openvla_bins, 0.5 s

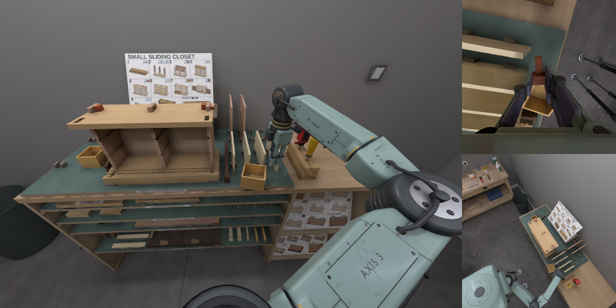R 172 21 619, 0 79 61, 21 59 -78, 21. Base. Camera 508, 0 -80 -60

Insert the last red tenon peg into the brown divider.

146 143 104 133 88 103 1 128 128 128
